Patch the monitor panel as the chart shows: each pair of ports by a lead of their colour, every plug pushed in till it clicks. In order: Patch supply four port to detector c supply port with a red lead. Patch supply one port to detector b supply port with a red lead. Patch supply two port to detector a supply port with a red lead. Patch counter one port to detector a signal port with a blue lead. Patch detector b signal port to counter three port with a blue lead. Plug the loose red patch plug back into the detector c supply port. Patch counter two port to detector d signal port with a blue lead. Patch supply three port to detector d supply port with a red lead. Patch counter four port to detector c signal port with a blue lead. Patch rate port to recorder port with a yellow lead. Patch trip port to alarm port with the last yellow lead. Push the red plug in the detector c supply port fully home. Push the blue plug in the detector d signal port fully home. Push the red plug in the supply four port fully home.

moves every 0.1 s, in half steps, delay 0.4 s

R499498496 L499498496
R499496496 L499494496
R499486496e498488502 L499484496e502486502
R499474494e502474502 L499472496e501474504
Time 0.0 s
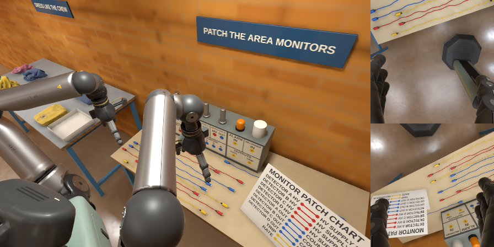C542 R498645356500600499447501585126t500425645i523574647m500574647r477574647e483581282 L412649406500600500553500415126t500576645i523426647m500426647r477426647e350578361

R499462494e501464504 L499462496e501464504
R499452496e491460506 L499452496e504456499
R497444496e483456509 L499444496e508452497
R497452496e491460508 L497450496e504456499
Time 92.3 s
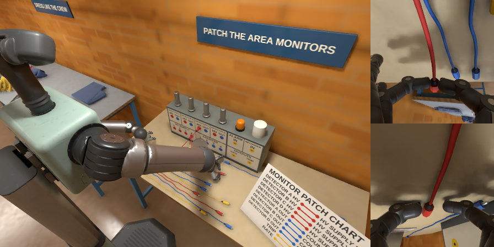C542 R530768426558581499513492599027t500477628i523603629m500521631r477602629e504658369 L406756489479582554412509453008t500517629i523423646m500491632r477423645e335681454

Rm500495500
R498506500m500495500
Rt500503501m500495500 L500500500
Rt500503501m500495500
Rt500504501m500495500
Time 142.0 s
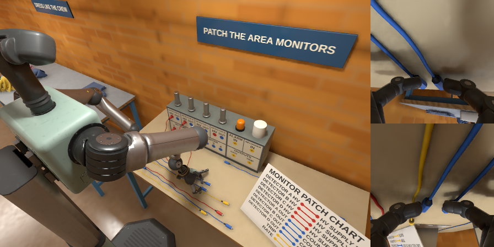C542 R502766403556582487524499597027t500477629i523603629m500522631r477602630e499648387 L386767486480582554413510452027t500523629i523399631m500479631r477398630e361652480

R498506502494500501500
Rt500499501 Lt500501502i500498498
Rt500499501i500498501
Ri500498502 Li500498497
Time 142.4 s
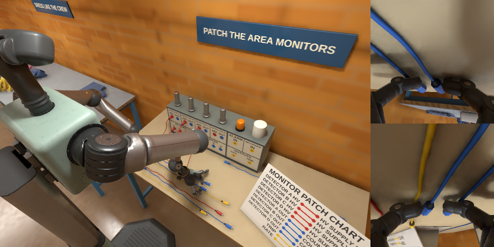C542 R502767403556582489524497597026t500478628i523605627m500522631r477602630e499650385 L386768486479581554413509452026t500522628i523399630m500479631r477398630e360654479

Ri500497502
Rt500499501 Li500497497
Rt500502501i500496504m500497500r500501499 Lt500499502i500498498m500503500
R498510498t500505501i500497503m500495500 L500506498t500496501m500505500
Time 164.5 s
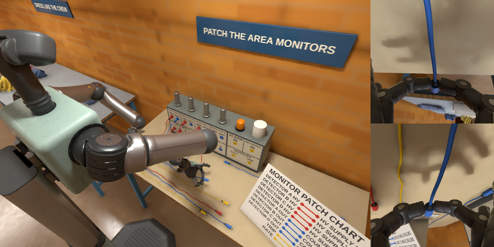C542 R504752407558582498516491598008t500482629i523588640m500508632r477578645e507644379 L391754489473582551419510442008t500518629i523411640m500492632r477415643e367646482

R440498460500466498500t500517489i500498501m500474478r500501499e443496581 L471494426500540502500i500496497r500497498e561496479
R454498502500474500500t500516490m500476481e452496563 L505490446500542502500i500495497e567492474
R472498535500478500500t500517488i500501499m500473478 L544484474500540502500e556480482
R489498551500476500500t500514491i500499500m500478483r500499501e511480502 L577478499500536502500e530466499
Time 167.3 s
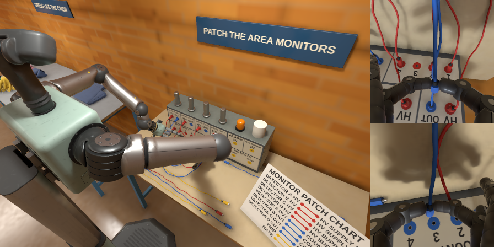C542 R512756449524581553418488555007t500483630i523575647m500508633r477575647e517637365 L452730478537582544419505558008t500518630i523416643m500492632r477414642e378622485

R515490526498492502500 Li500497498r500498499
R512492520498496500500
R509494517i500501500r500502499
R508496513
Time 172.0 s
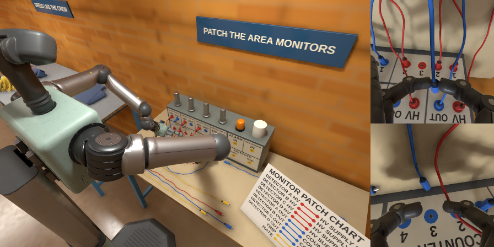C542 R515753455521583552417488554026t500478629i523608624m500521630r477602629e517637365 L456729476535582544420502560008t500517629i523414642m500492632r477413641e383622483

R496404456500512498500e520450452 L536486475506506509500
R509404448499516496500e517450446 L537490481505504507500
R522418429499520496500e512460431 L537494492503504506500
R531444409497522496500i500503497e508472419 L532500498503504506500
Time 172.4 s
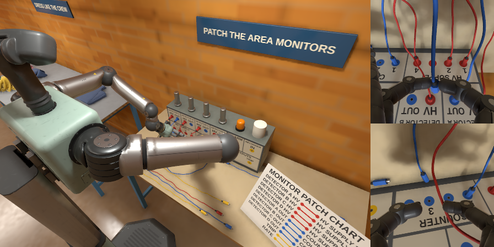C542 R511740447522583551417488555026t500477629i523605627m500521630r477602629e522629357 L464726471533583546423495563008t500517629i523414642m500492632r477413641e392622478

R538468394497522496500e502478408 L525506506
R540488390497520496500i500502498 L520510511502502502500
R539500388497518496500 L515512516
R539504386497518496500 L513512518
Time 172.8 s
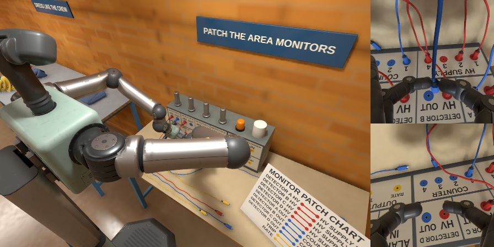C542 R513721435529582549423489563026t500477629i523601631m500521630r477603629e526618343 L472724467529583548426489566008t500517629i523414642m500492632r477413641e401622471

R535504396499518496500 L509508517
R531502407499516496500 L506508513
R522502429499512496500 L504508510
R514500455500508498500 L501506508
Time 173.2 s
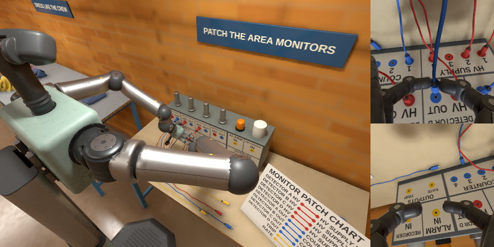C542 R521717414537582543432492573026t500477629i523600631m500521630r477603629e525615321 L477726468528583548427486567008t500517629i523414642m500492632r477413641e405624467

R506500479
L498498502
hold
hold
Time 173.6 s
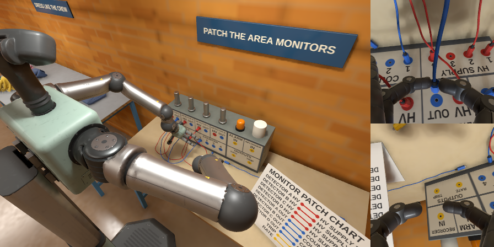C542 R529718391544582537442494582026t500477629i523600632m500521630r477603629e519615302 L480729472528583549427486567008t500517629i523414642m500492632r477413641e405625466

hold
hold
R496496499
hold
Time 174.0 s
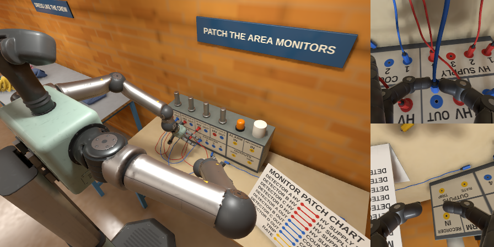C542 R530718389545582536444494582026t500477629i523600632m500521630r477603629e518614299 L480729473528583548427486567008t500517629i523414642m500492632r477413641e405626466

hold
R496498501 L498498502
L504492510
L509488517
L512484522
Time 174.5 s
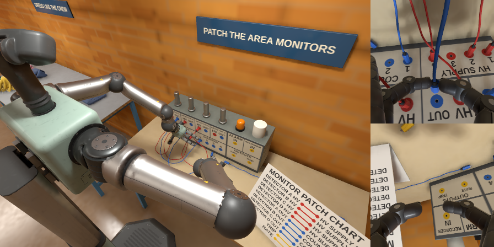C542 R530718389545582536444494582026t500477629i523600632m500521630r477603629e518614299 L480729473528583548427486567008t500517629i523414642m500492632r477413641e405625466

L512486522
L512490522
L511494516500502498500t500489495m500517489
L504496510
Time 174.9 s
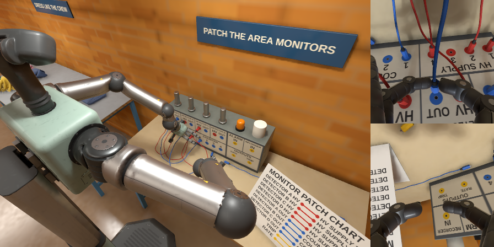C542 R530718389545582536444494582026t500477629i523600632m500521630r477603629e518614299 L482728475528583549427486567008t500517629i523414642m500492632r477413641e405625466

hold
hold
hold
hold
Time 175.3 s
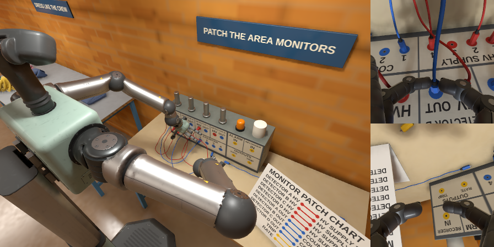C542 R530718389545582536444494582026t500477629i523600632m500521630r477603629e518614299 L485726480529583548427486567008t500517629i523413642m500492632r477413641e405624466

L501498504500498500500
L503498506
L503496508
L503496508t500487492m500520485
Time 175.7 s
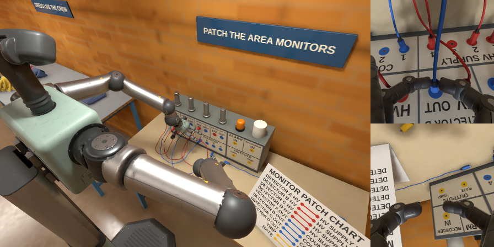C542 R530718389545582536444494582026t500477629i523600632m500521630r477603629e518614299 L485726480529583548427486567008t500517630i523413642m500492633r477413641e405624467

L503496508t500489494m500515490
L501498508t500488493m500517487
Lt500486492m500520485
L498498502t500484490m500523481
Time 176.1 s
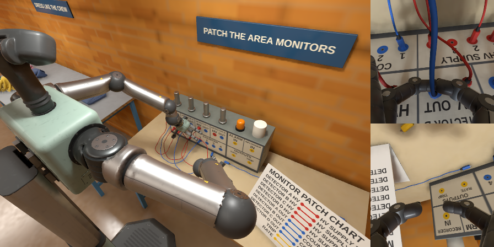C542 R530718389545582536444494582026t500477629i523600632m500521630r477603629e518614299 L486726481529583548427486567000t500512627i523413642m500500628r477413641e406624466

Lt500484489m500524479
Lt500484489m500525479
Li500498498r500498499
Lt500489493i500496497m500517486r500496497
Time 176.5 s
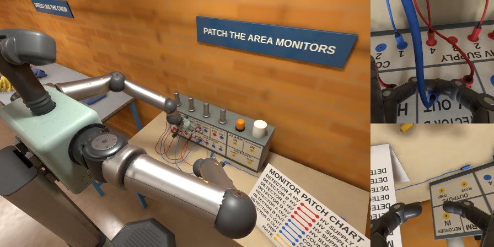C542 R530718389545582536444494582026t500477629i523600632m500521630r477603629e518614299 L487726482529583548427486567000t500511627i523413641m500500629r477413641e406624466

Lt500500498i500488491m500499496r500492494
Lt500508501i500488492m500484501r500488490
L496498501t500510502i500490492m500482502r500488491
L493500495498496500500i500494495r500491493
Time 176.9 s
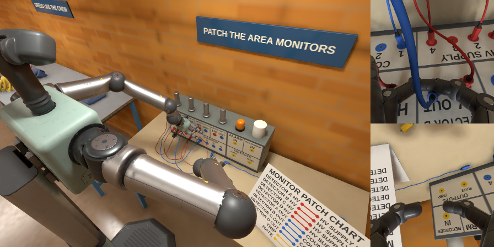C542 R530718389545582536444494582026t500477629i523600632m500521630r477603629e518614299 L487726482529583548427486567000t500511627i523413642m500500629r477412641e406624466

L490502488498492500500i500493494e512502488
L489502486500492500500
L492500487502492500500t500501500
L492500491
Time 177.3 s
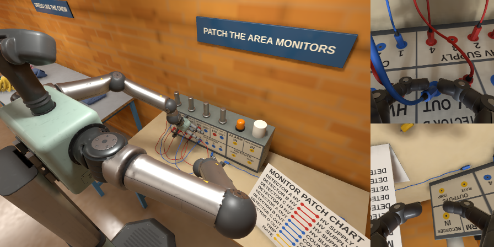C542 R530718389545582536444494582026t500477629i523600632m500521630r477603629e518614299 L487726483529583549427486567014t500517628i523404634m500486630r477400632e406624466

hold
hold
hold
hold
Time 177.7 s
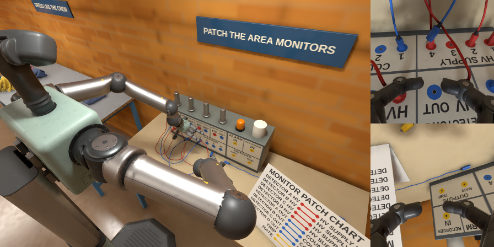C542 R530718389545582536444494582026t500477629i523600632m500521630r477603629e517615299 L486727480526583550423486562022t500521629i523398629m500481631r477398629e407625464

hold
hold
hold
R490496502 L495498497t500502500m500498500
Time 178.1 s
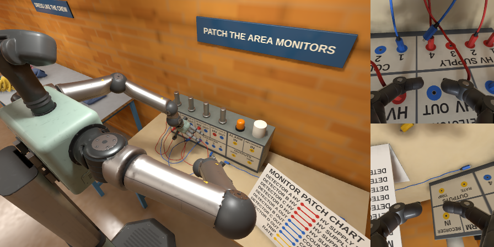C542 R530718389545582536444494582026t500477629i523600632m500521630r477603629e518615299 L485727480525583550423486562022t500521629i523398629m500481631r477398630e408625464

R483494505500502500500
R475490506500504498500 L493498497
R467490508498504498500 L493496497
R458488513498506500500 L490484490
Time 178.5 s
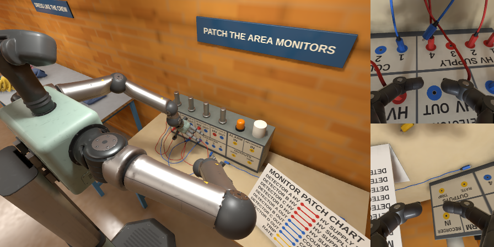C542 R530718389545582536444494583026t500477629i523600632m500521630r477603629e517615299 L486727480525583550423486562022t500521629i523398629m500481631r477398630e408625464

R450484517500508500500 L485470482
R440482519500508500500 L476458470
R438482517500508500500 L467454461498498498500
R440482519500510500500 L461472452497498494500
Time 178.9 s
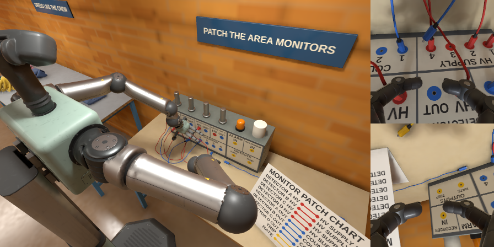C542 R524716390546582535446495584026t500477629i523600632m500521630r477603629e519615302 L485726479525583550423486562025t500522629i523398629m500479631r477398630e407625464

R442484518498510500500 L456496447495498493500
R448486517498508500500e508510651 L457524449494496491500e487518508
R450488519500506500500e496474665 L460550456494496487500e485532507
R460488513500506500500e479430684 L464566458491496485500e478544504
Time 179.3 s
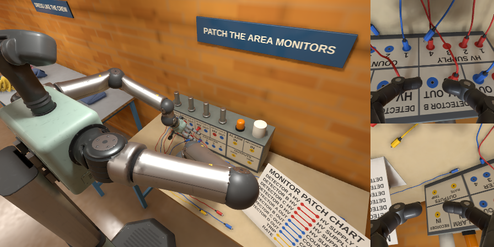C542 R512713394547582532451494587026t500477629i523600632m500521630r477603629e523617316 L480718472526583549422488562026t500522629i523398629m500479631r477398630e405620467

R469486509498508498500e463422673 L462572458491496485500e478548504
R473486507e455440640 L463568460493498485500
R476490504498506498500e460462596 L472550466494498489500
R484494501e471474556 L482530477495498493500
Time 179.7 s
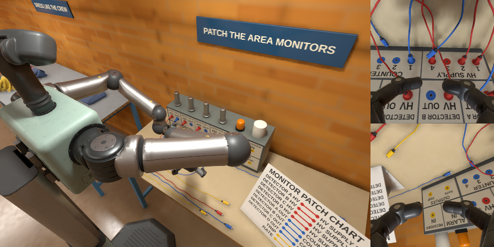C542 R502710398548582531455493589027t500477629i523600632m500521630r477603629e526617346 L472725461532583546420497560026t500522629i523398629m500479631r477398630e401624470

Re486488527 L492512489
hold
R498496498
hold
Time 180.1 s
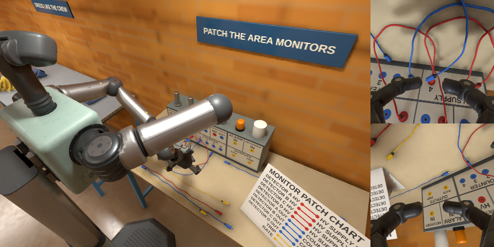C542 R497707400550582528458494591027t500477629i523600632m500521630r477603629e517604376 L465738454539582543419508558026t500522629i523398629m500479631r477398630e397634471

R496498499
hold
B500497500
B501488500
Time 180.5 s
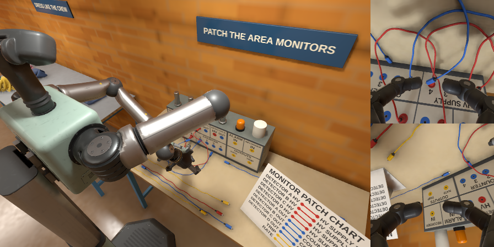C542 R497708400550582528459494591027t500477629i523600632m500521630r477603629e515603380 L465739453539582542419509558026t500522629i523398629m500479631r477398630e397634471

B502476500
B502465500
B502456500
B503449499
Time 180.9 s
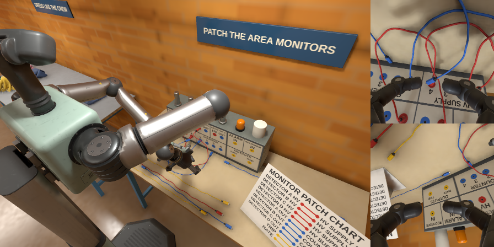C542 R497708399550582528459495591027t500477629i523600632m500521630r477603629e516603379 L465739453539582542419509558026t500522629i523398629m500479631r477398630e397634471

B504443499
B504443500
B504443500
B503448500
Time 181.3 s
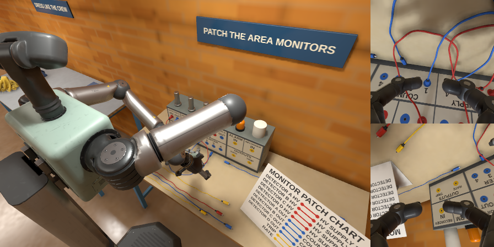C542 R511708391550582528459495591027t500477629i523600632m500521630r477603629e528603372 L479739444539582542419509558026t500522629i523398629m500479631r477398630e409634463

B503453500
B502461500
B502471500
B501484500
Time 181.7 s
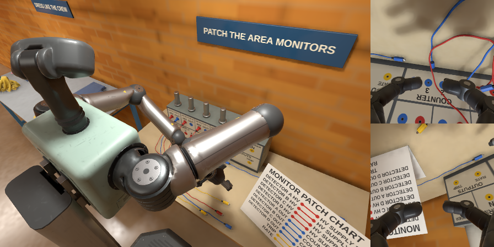C542 R533708377550582528459494591027t500477629i523600632m500521630r477603629e549603359 L501739430539582542419509558026t500522629i523398629m500479631r477398630e430634450

hold
hold
hold
hold
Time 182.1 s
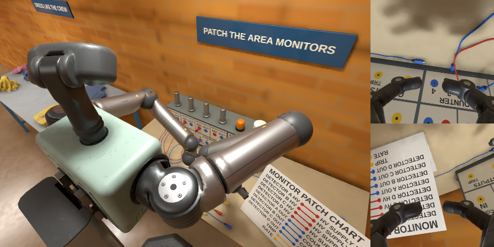C542 R546708368550582528459494591027t500477629i523600632m500521630r477603629e563603350 L514739422539582542419508558026t500522629i523398629m500479631r477398630e444634441

hold
hold
hold
hold
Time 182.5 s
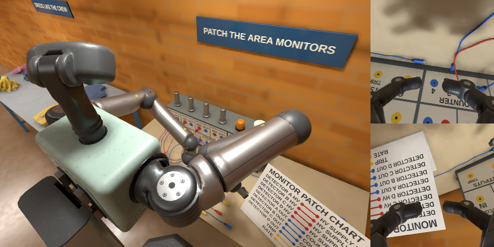C542 R545708369550582528459495591027t500477629i523600632m500521630r477603629e564603349 L513739423539582542419509558026t500522629i523398629m500479631r477398630e445634440

hold
R497508507e500498500 L505508515
R504520513e502502500 L518520531
R510532523 L531532547
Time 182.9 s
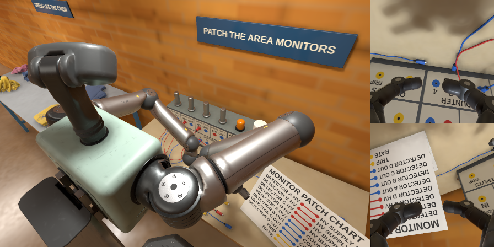C542 R546708368550582528459494591027t500477629i523600632m500521630r477603629e564603348 L514739422539582542419509558026t500522629i523398629m500479631r477398630e446634440

R511540527 L539538558
R508534523 L533532551
R505522515 L523522537e493522495
R499510506 L507510517e490518500
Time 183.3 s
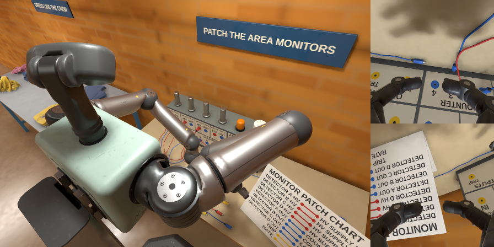C542 R547711371551582528459495591027t500477629i523600632m500521630r477603629e564603349 L517743426539582542419509558026t500522629i523398629m500479631r477398630e446634439

R496500501
hold
hold
L503506506500510498500
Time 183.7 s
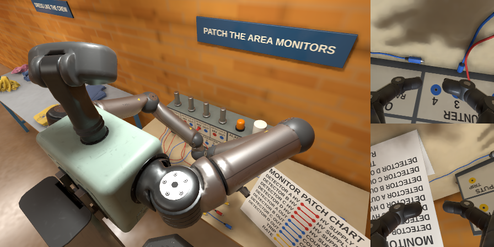C542 R549718375550582528459495591027t500477629i523600632m500521630r477603629e565607347 L524749437539582542419508558026t500522629i523398629m500479631r477398630e446638438

L510514510500520500500e491502506
R496498501500500498500 L513520516500528500500e483508509
L515522518500532500500e483512507
L518524519500536498500e485514505
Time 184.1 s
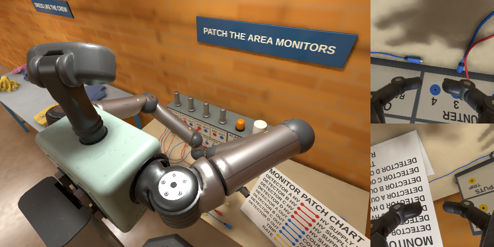C542 R549718375550582528459494591027t500477629i523600632m500521630r477603629e566607346 L524749436540582542420509559026t500522629i523397629m500479631r477398630e446639438

L520522519500538498500e486518502
L518522521500536500500e486522498
L512524522500534500500e487526494
L499520527500526498500e482526499
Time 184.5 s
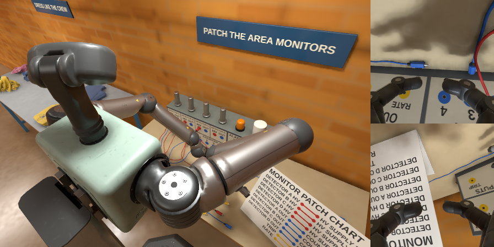C542 R549718376551582528459495591027t500477629i523600632m500521630r477603629e565608347 L528754440547582533434508575026t500522629i523397629m500479631r477398630e443640439

L484518535500516498500e474526504
L476512535e469524507
L469510532e467520508
L468504528e467516510
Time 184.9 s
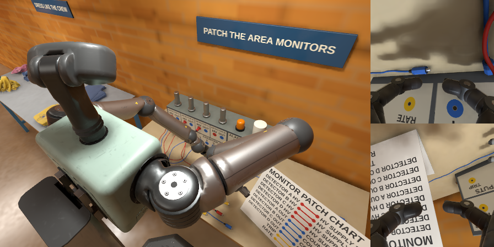C542 R549718375551582528459495591027t500477629i523600632m500521630r477603629e565608347 L532760445554582519456508589026t500522629i523397629m500479631r477398630e440644439

L468500526
L468498524500502500500
L468498524
L469498522
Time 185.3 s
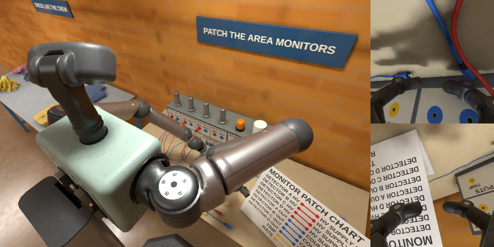C542 R549718376551582528459495591027t500477629i523600632m500521630r477603629e565608347 L527763452555581517460509591026t500522629i523397629m500479631r477398630e433648441

L473498517
L483498509
L494498501
hold
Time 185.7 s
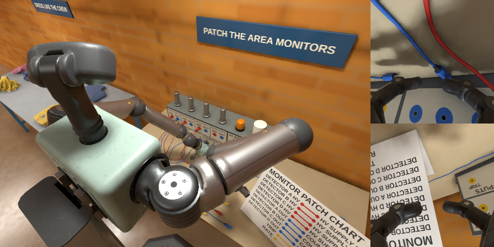C542 R549718375551582528459495591027t500477629i523600632m500521630r477603629e565608347 L520763457555582516460509591026t500522629i523397629m500479631r477398630e427648445

hold
L499498496500490500500
L503496493498480500500
L505496491498472498500
